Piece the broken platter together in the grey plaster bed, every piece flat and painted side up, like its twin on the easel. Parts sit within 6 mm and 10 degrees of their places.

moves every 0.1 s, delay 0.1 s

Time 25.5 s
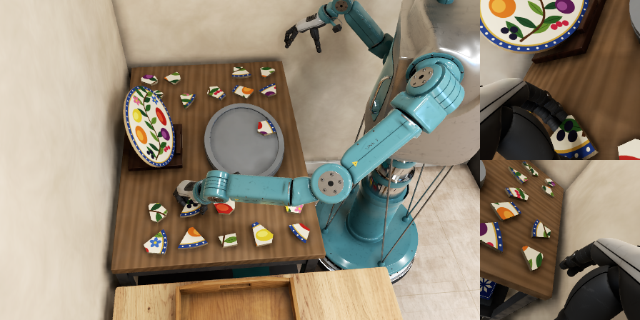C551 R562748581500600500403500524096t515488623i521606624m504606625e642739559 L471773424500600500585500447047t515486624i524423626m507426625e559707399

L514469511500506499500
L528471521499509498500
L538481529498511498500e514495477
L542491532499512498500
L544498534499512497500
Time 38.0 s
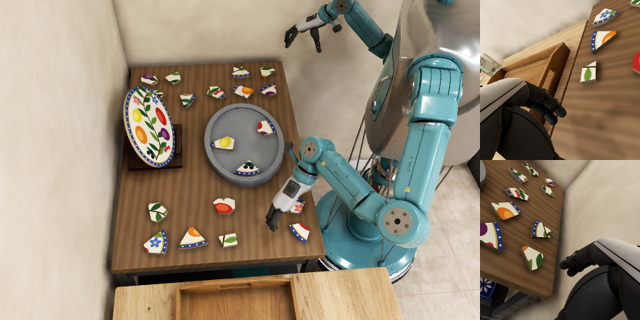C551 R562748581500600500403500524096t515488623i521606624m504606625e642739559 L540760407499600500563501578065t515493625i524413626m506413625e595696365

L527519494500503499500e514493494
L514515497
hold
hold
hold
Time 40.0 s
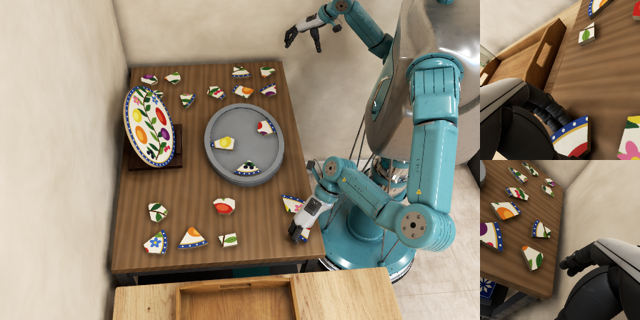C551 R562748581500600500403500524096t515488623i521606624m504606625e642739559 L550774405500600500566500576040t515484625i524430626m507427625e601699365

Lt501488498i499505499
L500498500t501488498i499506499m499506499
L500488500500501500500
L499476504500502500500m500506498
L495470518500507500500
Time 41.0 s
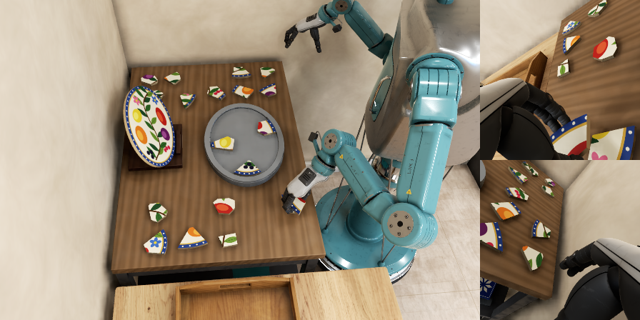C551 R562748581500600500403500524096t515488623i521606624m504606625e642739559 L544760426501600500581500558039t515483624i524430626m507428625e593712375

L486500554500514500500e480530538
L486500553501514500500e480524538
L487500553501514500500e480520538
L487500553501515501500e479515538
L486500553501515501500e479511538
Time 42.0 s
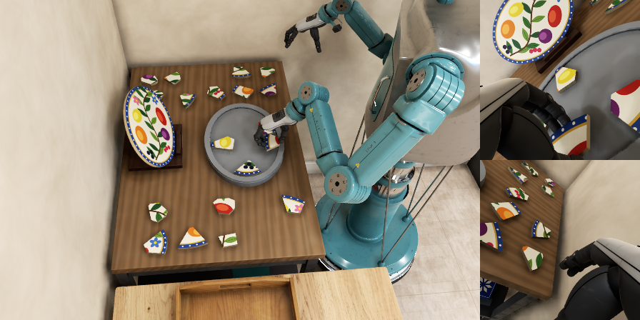C551 R562748581500600500403500524096t515488623i521606624m504606625e642739559 L529760480500600499599500512039t515483624i524430626m507428625e573727414

L486499552501514500500e485495537
L487499552501514500500e486492537
L488500547501512500500
L490500538501514500500
L494500522501528500500
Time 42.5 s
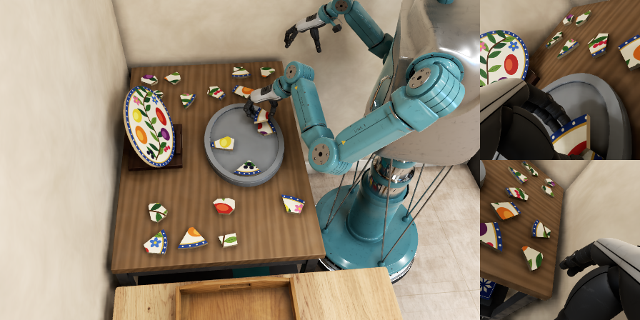C551 R562748581500600500403500524096t515488623i521606624m504606625e642739559 L521760510501600499599499484039t515483624i524430626m507428625e564722437

L498500506501544500500
L500500498501552500500e480481462
L500500498501554500500
L500500498501552500500
L500500498501550499500
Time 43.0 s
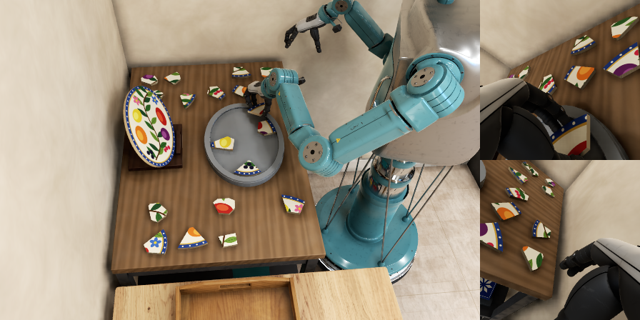C551 R562748581500600500403500524096t515488623i521606624m504606625e642739559 L520760514500600499553499416039t515483624i524430626m507428625e554712424

L499499498501548499500
L499499499501547499500
L500500499500548499500
L500500500500551500500e490482542
L500502500503542498500
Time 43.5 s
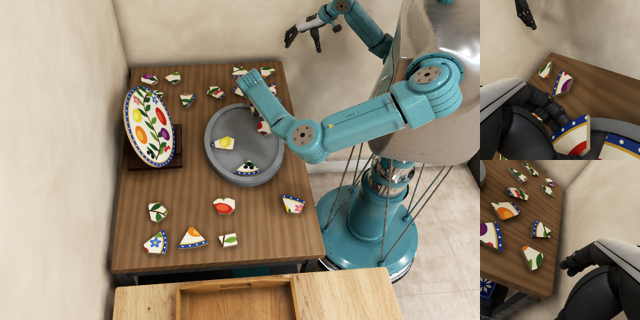C551 R562748581500600500403500524096t515488623i521606624m504606625e642739559 L520760513500600499467499406039t515483624i524430626m507428625e546702435

L499508499507521495500
L499510498507505494500
hold
L500501500
L500501500
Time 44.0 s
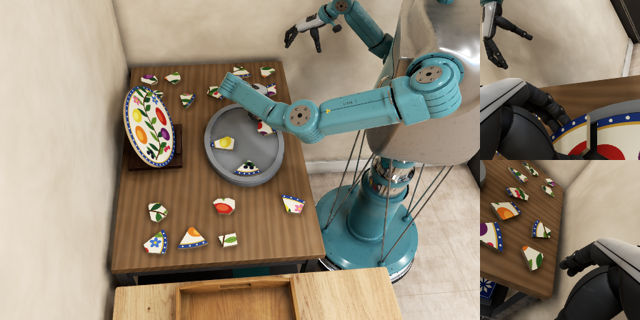C551 R562748581500600500403500524096t515488623i521606624m504606625e642739559 L520763513507599507442510419039t515483624i524430626m507428625e547702443

hold
hold
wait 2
L499500500
hold
hold
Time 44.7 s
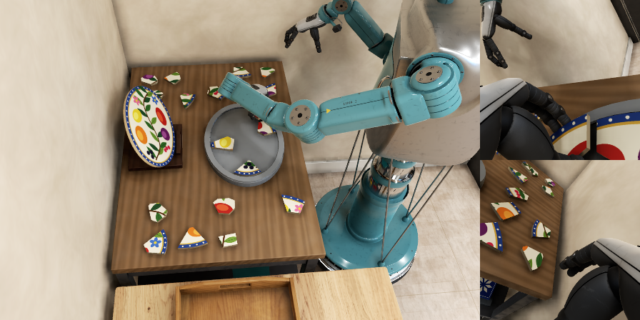C551 R562748581500600500403500524096t515488623i521606624m504606625e642739559 L520763513507600507442509419039t515483624i524430626m507428625e547702443

hold
L501503500500501500500
L501507499500502500500t499489498
L501509499
L500509499
hold
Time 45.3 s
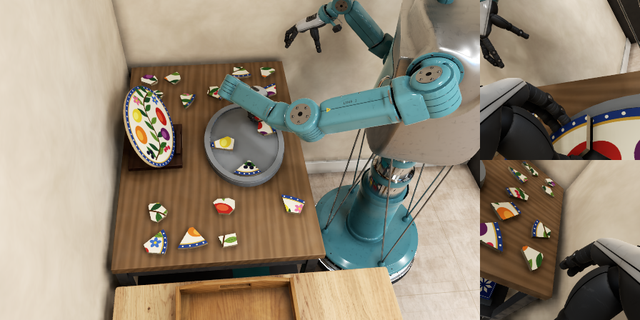C551 R562748581500600500403500524096t515488623i521606624m504606625e642739559 L520766513507600507441509420039t514483624i524431626m507428625e548703445

L500502500t501488498m499506498
hold
hold
Lt501491499i500504499m500505499
L500501500t500497500i500501500m500502500
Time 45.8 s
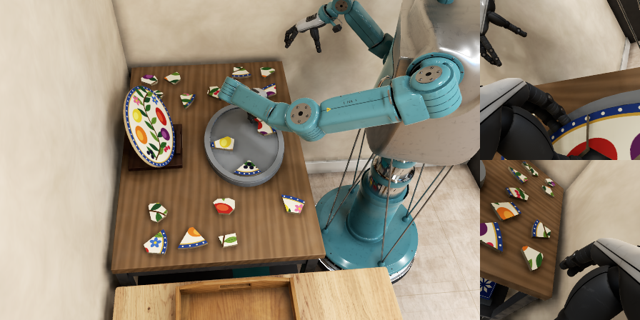C551 R562748581500600500403500524096t515488623i521606624m504606625e642739559 L520767513507600507441509420039t514483624i524431626m506428625e548703445

Lt500501500i500499500m500499500
L500499500t500501500i500499500m500499500
L500488498500499500500t500501500i500498500m500498500
L498478493499497500500t500502500i500497500m500497500
L492481475499494501500t500505500i500491500m500493500e492495463
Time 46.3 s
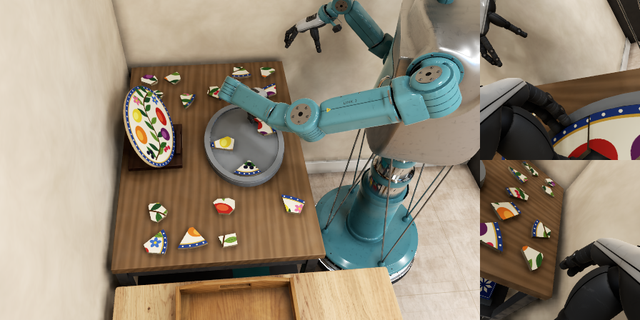C551 R562748581500600500403500524096t515488623i521606624m504606625e642739559 L520764512507600506442509419043t514485624i524429626m506426625e547702441

L487490457499491500500t501510500i500486500m500489500
L484497448499489500500t501511500i500485500m500487500
L484499447498489500500t501506500
L484500447498489500500
L483500447498489500500
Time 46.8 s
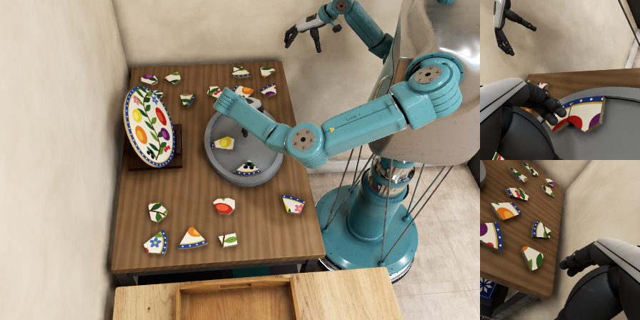C551 R562748581500600500403500524096t515488623i521606624m504606625e643739559 L513760488505600504457506410069t515496624i524411626m506412626e548702416

L483500446499489501500e508493462
L484500446499489501500e508491464
L484500446498489501500
L483500447498489501500
L483500447498489500500
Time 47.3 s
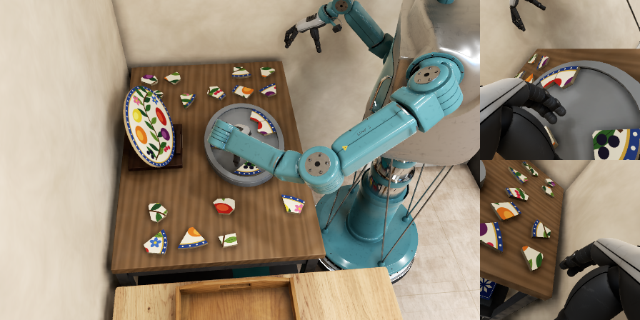C551 R562748581500600500403500524096t515488623i521606624m504606625e643739559 L504760459502600503477503403070t515496624i524411626m506411625e553698397

L484501447499489500500
L484502447499489501500
L484504449498490501500
L487512459498491501500
L491520471499492501500
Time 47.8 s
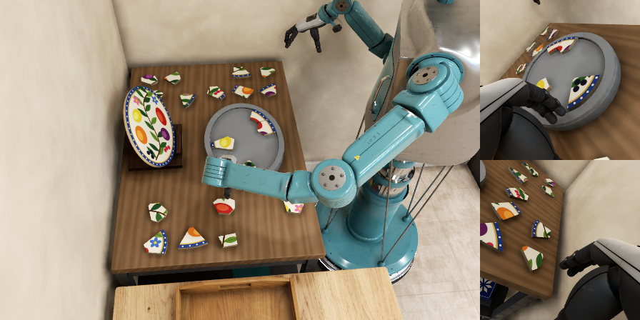C551 R562748581500600500403500524096t515488623i521606624m504606625e643739559 L496761431501600501497501400070t515496624i524411626m506411625e557696390

L496515485499495501500
L498505495
hold
L500500501
hold
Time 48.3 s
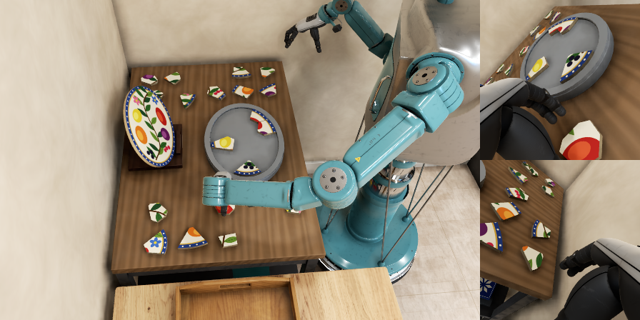C551 R562748581500600500403500524096t515488623i521606624m504606625e643739559 L494766425500600500503500400070t515496624i524411626m506411625e557697390

hold
L502490507500495499500t500499500i500499500e503493490
L505482516500490499500t500494500i500501500m500502500
L509484529500485499500t500498500i500501500
L513491541500482498500t500498500i499500500
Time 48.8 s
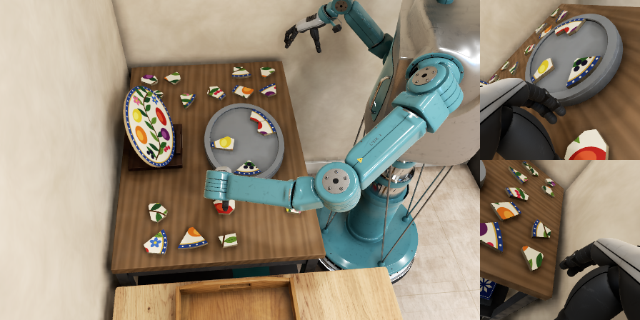C551 R562748581500600500403500524096t515488623i521606624m504606625e642739559 L495761430501600499513499401067t515493624i524411626m506412626e560694385

L515496547499481498500t500501500i500501500
L515499547499481498500
L515500548500481498500
L515500548500481499500
L514500547499481499500
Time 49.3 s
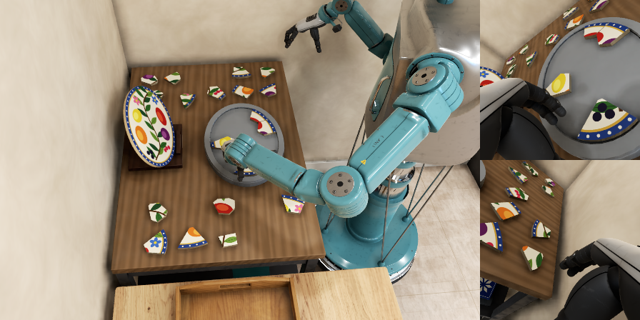C551 R562748581500600500403500524096t515488623i521606624m504606625e642739559 L503760455504600498546496411066t515493624i524412626m506413626e560696386

L514499547499481498500
L514499547499481498500
L514500547499481499500
L514500547499481499500e491518537
L514500547498481499500e491517542
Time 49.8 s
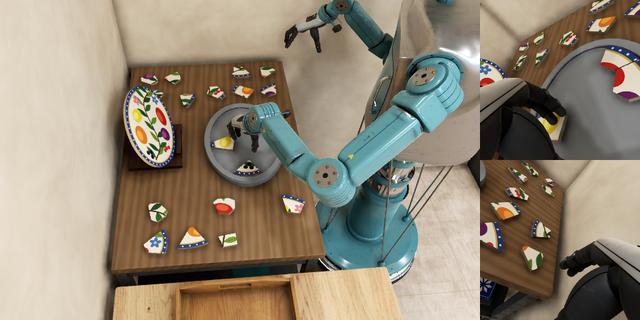C551 R562748581500600500403500524096t515488623i521606624m504606625e642739559 L511760480508600498573493432066t515493624i524412626m506413626e555705401

L514500547498481499500e493517547
L515500547498481498500e496516551
L515500547498481498500e498513554
L514501546498481499500e501509556
L512506540498483500500
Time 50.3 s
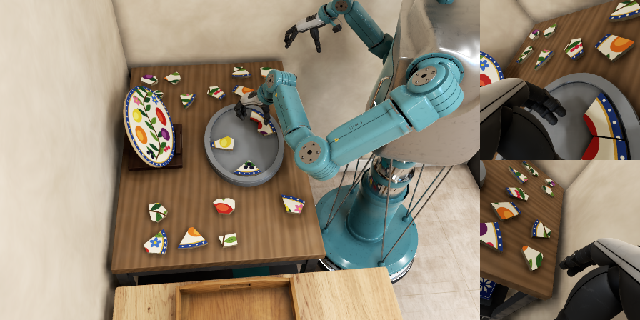C551 R562748581500600500403500524096t515488623i521606624m504606625e642739559 L518760506512599498592488462066t515493624i524412626m506413626e553712429

L510509531498486500500
L506508517499492499500
L502503506499497500500
hold
hold
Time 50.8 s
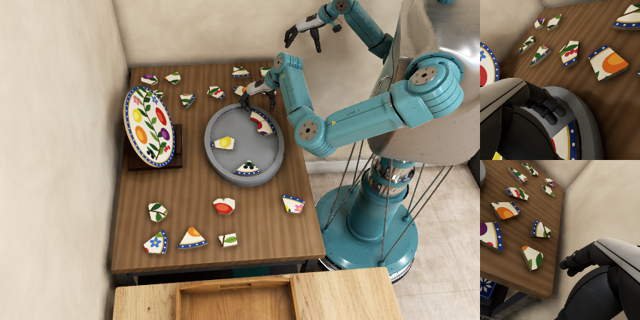C551 R562748581500600500403500524096t515488623i521606624m504606625e642739559 L522763517513599497597487479066t515493624i524412626m506413626e555714441

L500505499
L500509499
L500510499
L500508500
L502504500
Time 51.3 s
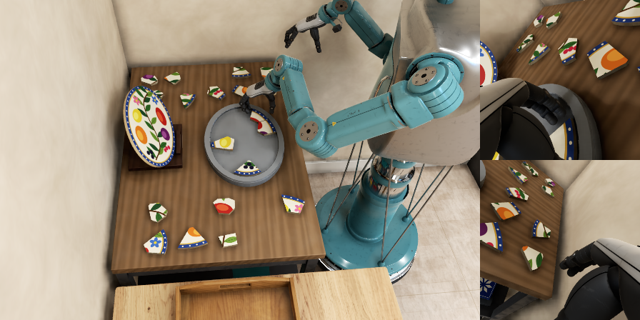C551 R562748581500600500403500524096t515488623i521606624m504606625e642739559 L522766517512599497597487479066t515493624i524412626m506413626e556715441

L503501499
L504500499
L504500499
L503500499
hold
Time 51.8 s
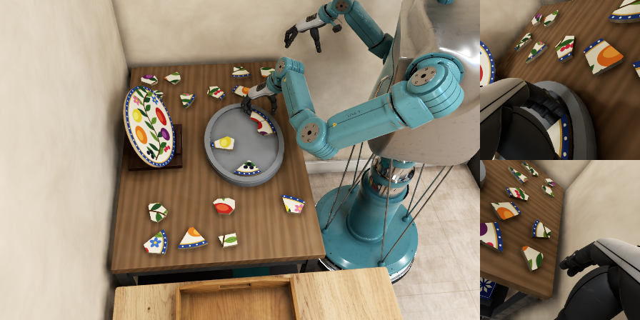C551 R562748581500600500403500524096t515488623i521606624m504606625e642739559 L523767517512599497597487479066t515493624i524412626m506413626e557716441

L499496501
L498491501
L498484501
L499480500
L500485500
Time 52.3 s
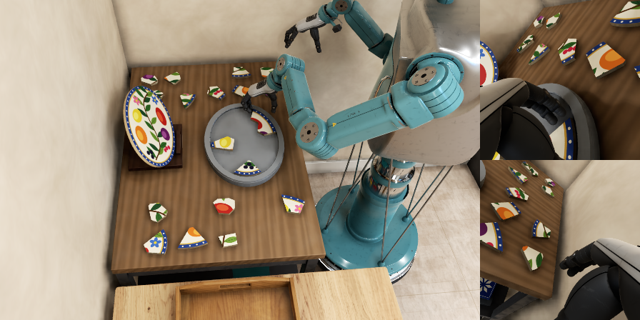C551 R562748581500600500403500524096t515488623i521606624m504606625e642739559 L523762517512599497597487479066t515493624i524412626m506413626e555714441

hold
hold
hold
L494500482502508500500t500502500i500499500m500498500e495497474
L488500463503515501500e493495450
